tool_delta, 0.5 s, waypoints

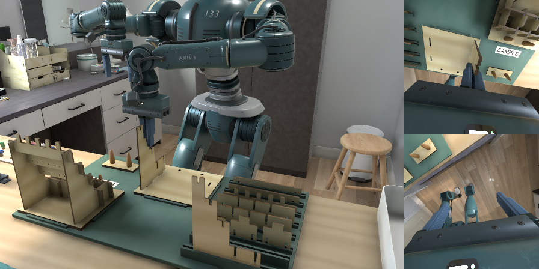R -282 245 1148, 0 100 0, -79 0 61, 110. L -141 340 802, -2 100 -1, -92 -1 39, 3. Base. Camera 487, 0 38 93, 100 1 0

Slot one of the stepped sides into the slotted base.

R500500500 L499502504501500500497 B500500500
